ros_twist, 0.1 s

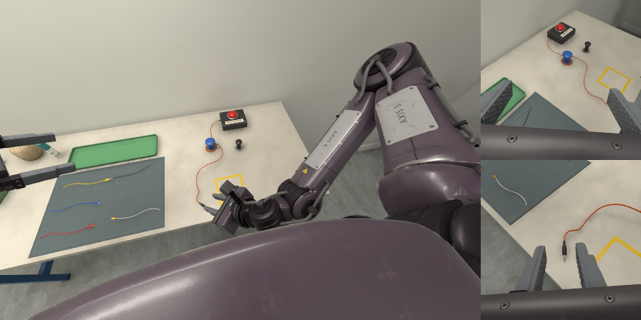R 306 14 131, 54 55 -64, 71 -70 0, 33. L 443 308 321, 46 -73 -50, -85 -53 0, 110. Camera 121 -17 637, 51 -15 -84, -27 -96 0

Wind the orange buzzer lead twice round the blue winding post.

finished: true
